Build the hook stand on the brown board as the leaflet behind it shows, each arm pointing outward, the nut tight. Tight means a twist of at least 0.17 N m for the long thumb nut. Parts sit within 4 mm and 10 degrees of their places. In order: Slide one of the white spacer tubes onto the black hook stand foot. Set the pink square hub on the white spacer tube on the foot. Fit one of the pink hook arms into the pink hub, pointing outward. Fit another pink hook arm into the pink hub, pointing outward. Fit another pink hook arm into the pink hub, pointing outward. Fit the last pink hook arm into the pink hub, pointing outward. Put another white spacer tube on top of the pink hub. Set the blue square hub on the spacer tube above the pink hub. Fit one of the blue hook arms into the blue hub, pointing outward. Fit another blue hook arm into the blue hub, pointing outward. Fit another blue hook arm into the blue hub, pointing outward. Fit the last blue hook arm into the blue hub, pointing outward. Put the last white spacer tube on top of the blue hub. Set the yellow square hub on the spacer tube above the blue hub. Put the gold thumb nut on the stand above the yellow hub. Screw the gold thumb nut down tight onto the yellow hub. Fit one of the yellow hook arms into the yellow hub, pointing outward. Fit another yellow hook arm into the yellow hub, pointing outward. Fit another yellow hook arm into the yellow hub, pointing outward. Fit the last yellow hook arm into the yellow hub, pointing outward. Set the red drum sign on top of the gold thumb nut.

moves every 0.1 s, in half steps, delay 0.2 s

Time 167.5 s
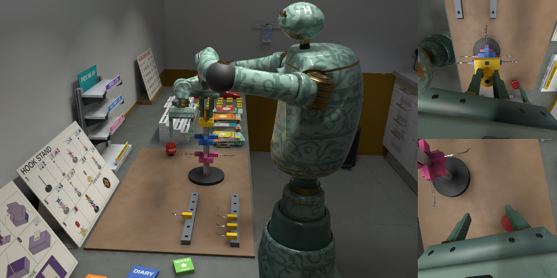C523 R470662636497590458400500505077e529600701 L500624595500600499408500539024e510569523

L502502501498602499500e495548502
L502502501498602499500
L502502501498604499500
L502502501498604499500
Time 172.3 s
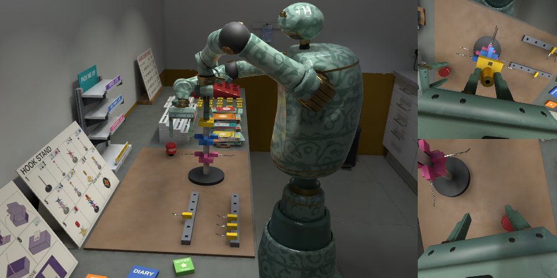C523 R470662636498590458400500505077e529600701 L500624595501600500502500400033e520541531

hold
L503500499500500500485
hold
hold
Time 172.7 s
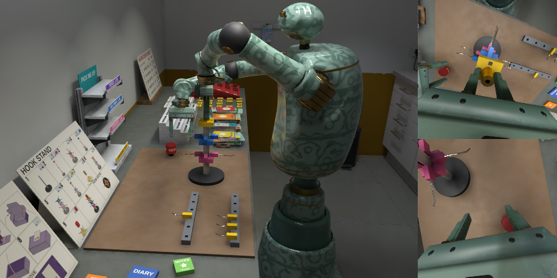C523 R470662636498590457400500505077e529600701 L500624595501600500502500400033e520541531

hold
L500500500500526500500
L500500500498568499500
L500500500498598499500
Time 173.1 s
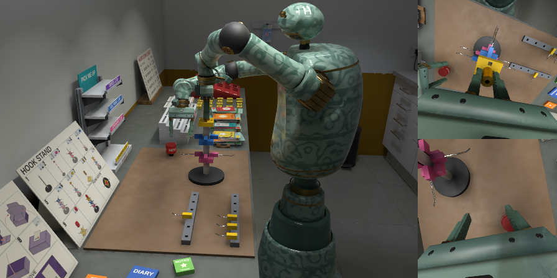C523 R470662636498590457400500505077e529600701 L500624595501600500500500400024e520541531

L500500500498608499500
L500500500497610501500
L500500500497608501500
L500500500497608501500
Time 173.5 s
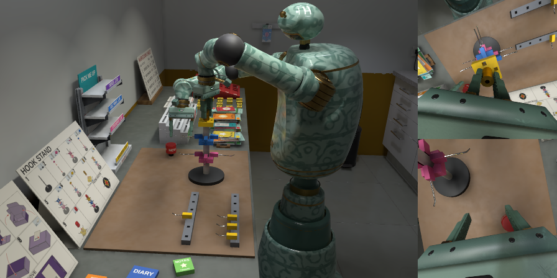C523 R470662636498590458400500505077e529600701 L500624595501600499434500425024e516548527

L500500500497608501500
L500500500497608501500
L500500500497610501500
L500502500497610501500
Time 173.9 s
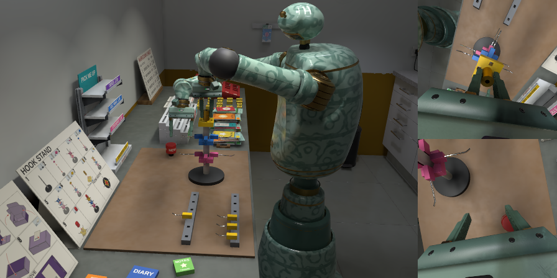C523 R470662636498590457400500505077e529600701 L500624595500600499400500498024e512558524

L500502500499608502500
L500502500500608500500
L500502500498608499500
L502502501498608499500
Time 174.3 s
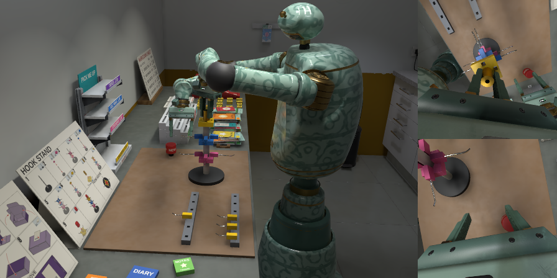C523 R470662636497590457400500505077e529600701 L500624595499600499431500572024e510567523

L502502501498608499500
L502502501498608499500
L502502501498608499500
L502502501498586499500e498542506
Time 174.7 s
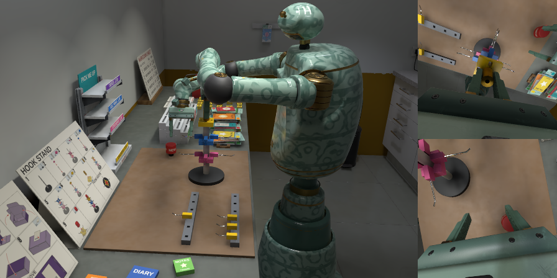C523 R470662636498590457400500505077e529600701 L500624595499600501505499600024e509576523

L502502501498544499500
hold
hold
hold
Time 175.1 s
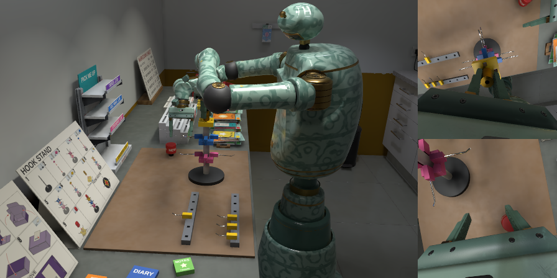C523 R470662636498590457400500505077e529601701 L499624596499600502551499586025e508584523

L503502499497514501500
L503502499497526501500
L503502499498520499500
L503502499498508499500
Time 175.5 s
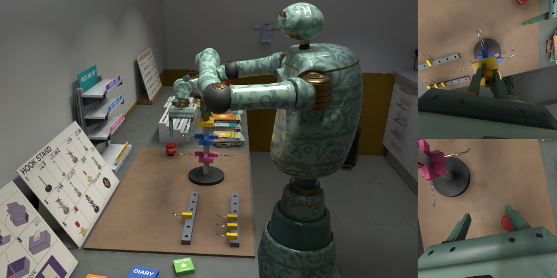C523 R470662636498590457400500505077e529601701 L499624596499600502557499582025e508585524

hold
hold
L503502497497524501500
L503502497497542501500
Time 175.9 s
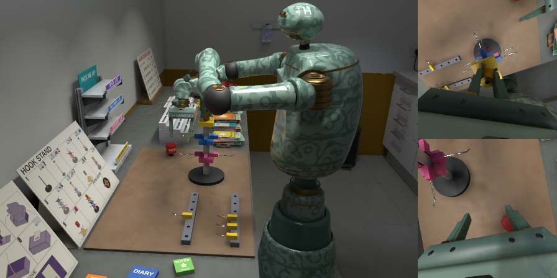C523 R470662636498590457400500505077e529601701 L499624596499600502562499578024e508586524

L503502499498530499500
L500502500497510501500
hold
L500502500497502501500
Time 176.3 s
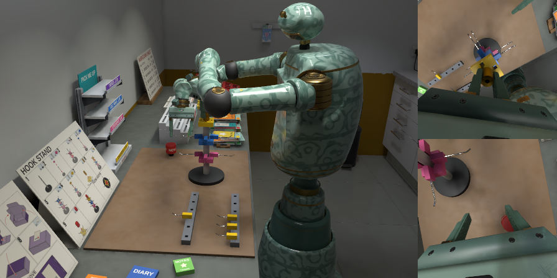C523 R470662635497590458400500505077e529601701 L500624595500600502576499564023e508588524

hold
L500502500497502501500
L500502500497512501500
L500502500497522501500
L502502501497516501500
hold
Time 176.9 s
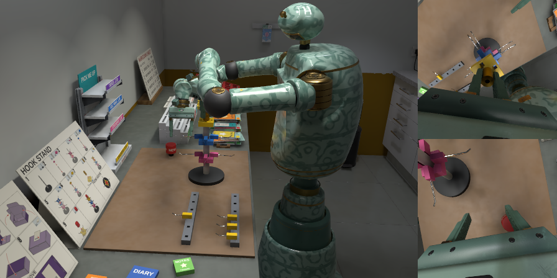C523 R470662636497590458400500505077e529601701 L500624595500600502579499561023e508588524

hold
L503502499497502501519
hold
hold
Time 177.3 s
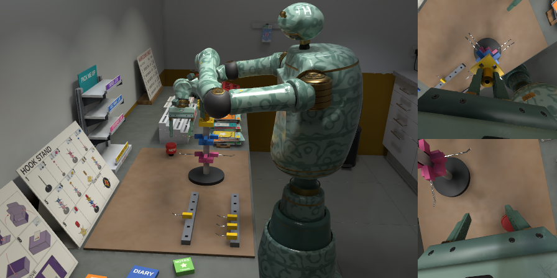C523 R470662636498590457400500505077e529601701 L500624596500600502583499556023e508589525

hold
L502496501
L500488500
L501478498
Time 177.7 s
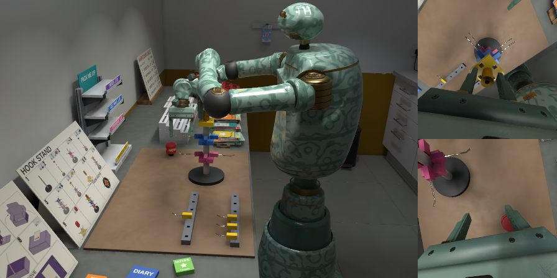C523 R470662636498590457400500505077e529601701 L500624595499600501583500555042e508588525

L503466499500498500500
L507456494502488501500
L511452483502474501500
L519460469504456502500
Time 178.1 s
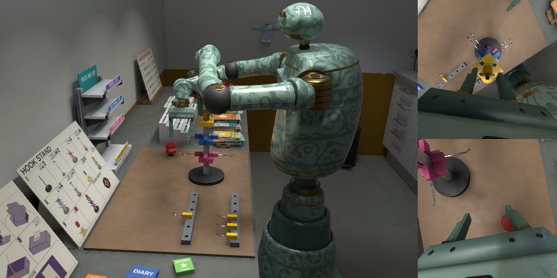C523 R470662636498590457400500505077e529601701 L500620595499600501583500556042e508584525

L525470454505436504500e517456449
L527482440505420504500e525458435
L525494428503410503500e531464424
L523506419502406505500e539468421
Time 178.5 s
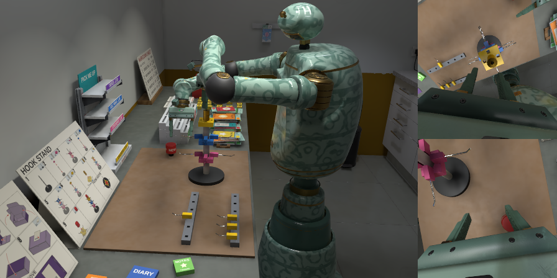C523 R470662636498590457400500505077e529600701 L503611589497600503561500580042e510574517

L521516411502406505500
L519524406500406504500
L515534400498406504500
L512540397498406506500
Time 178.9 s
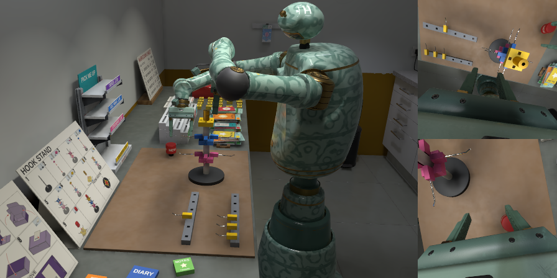C523 R470662636497590457400500505077e529600701 L508612572492600500496499600042e519567499

L512546392496406505500
L510550392497404503500
L508556391495404502500
L508564391493406501500
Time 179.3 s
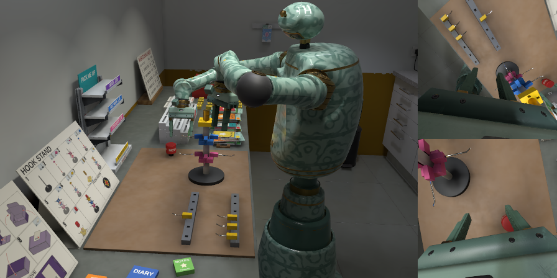C523 R470662636498590457400500505077e529600701 L511621550491599492431499572042e532567482

L507568393493406501500
L507570395494406500500
L505574398492406499500
L507576404493406497500
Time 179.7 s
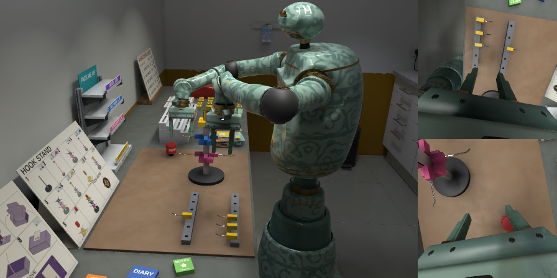C523 R470662636498590457400500505077e529600701 L512634526498599484400500509042e547574470

L507578410494406498500
L506580416494406498500
L506580422495406496500
L505576435495412496500
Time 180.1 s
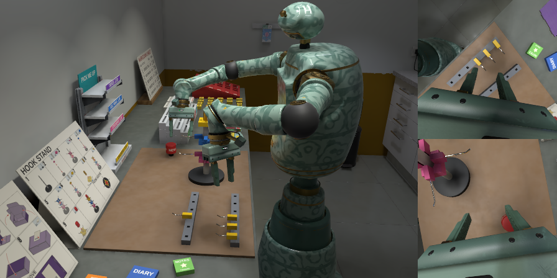C523 R470662636497590457400500505077e529600701 L513651506512598484419501441042e558581464

L504568448497422497500
L505554461499440497500
L504538476498460499500
L501520487498478499500
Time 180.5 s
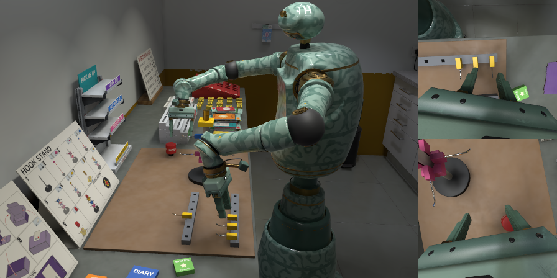C523 R470662636497590458400500505077e529600701 L514668491524597494473500404042e560585464

L500506496500492500500
hold
hold
L504508502500500500488
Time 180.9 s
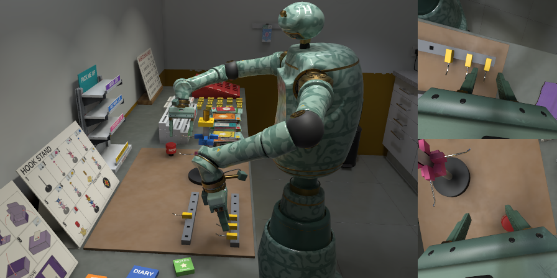C523 R470662636498590458400500505077e529600701 L514673488526596498494500400042e560586464

L506518500502500501500
L509530499
L511536500
L511536500
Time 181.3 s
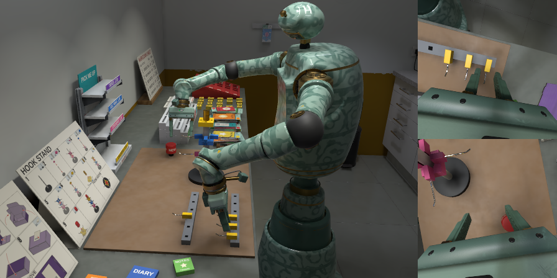C523 R470662636498590458400500505077e529600701 L515675488526597499494501400030e560587464

L511530500
L506520500
L504510500
hold
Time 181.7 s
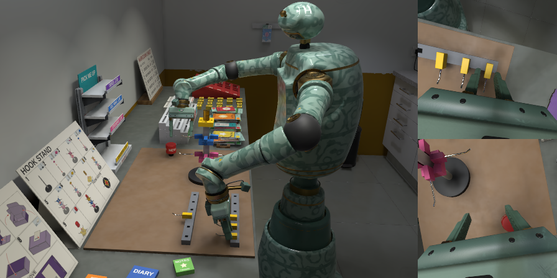C523 R470662636498590458400500505077e529600701 L517683488526597499494501400030e559589464

hold
hold
L500500500500500500470
hold
hold
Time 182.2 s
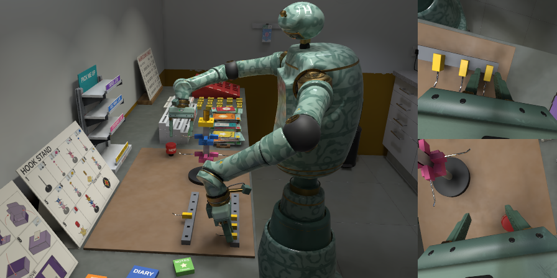C523 R470662636498590458400500505077e529600701 L518684488526597499494501400030e558589464

hold
L502496501
L502492501
L500486500
L500478500
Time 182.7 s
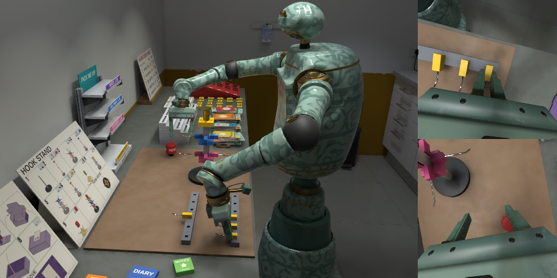C523 R470662636498590458400500505077e529600701 L518684488526597499494501400013e558589464

L501468503500502500500
L502456505499504502500
L498446516500512504500
L494438534502524505500
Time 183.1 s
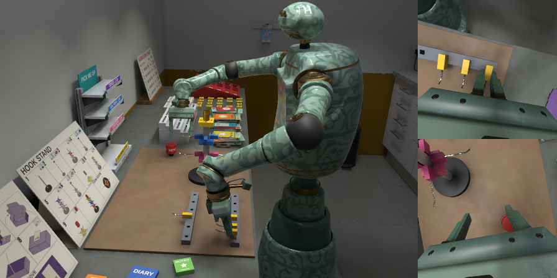C523 R470662636498590458400500505077e529600701 L517680488526597499493501400013e561588464

L491430559503540508500
L491424580504558512500
L492422594505570513500e476480505
L492422603508578512500
